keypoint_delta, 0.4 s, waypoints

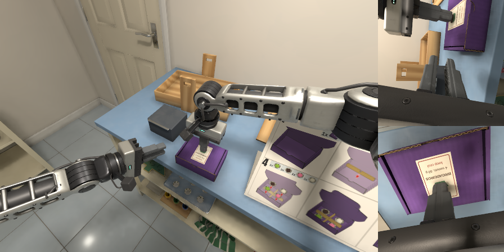R 50 446 340, 0 100 0, -87 0 49, 0. L -87 412 308, 78 26 57, -21 97 -15, 13. Base. Camera 512, 0 71 70, 100 0 0

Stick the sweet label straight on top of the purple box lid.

R496510492 L469487509500499499499499499 B500500500
